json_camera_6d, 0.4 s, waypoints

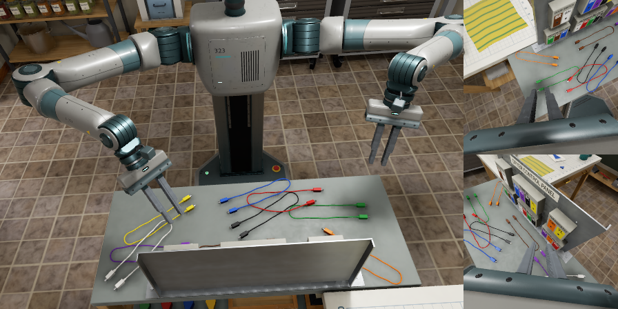R -153 159 916, 46 82 34, -70 57 -42, 26. L 412 14 974, -6 86 52, -96 -19 20, 22. Base. Camera 1002, -5 -64 -77
{"right": {"position": [-0.153, 0.159, 0.916], "rotation": [0.542, 0.040, -0.840, -0.701, 0.573, -0.425], "gripper": 0.026}, "left": {"position": [0.412, 0.014, 0.974], "rotation": [-0.271, 0.484, -0.832, -0.961, -0.186, 0.204], "gripper": 0.022}, "base": [0.000, 0.000, 0.000]}

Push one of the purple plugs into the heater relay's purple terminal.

{"right": {"position": [-0.153, 0.250, 0.979], "rotation": [0.753, -0.217, -0.622, -0.283, 0.746, -0.603], "gripper": 0.026}, "left": {"position": [0.428, 0.009, 0.976], "rotation": [-0.301, 0.509, -0.806, -0.952, -0.203, 0.227], "gripper": 0.022}, "base": [0.000, 0.000, 0.000]}
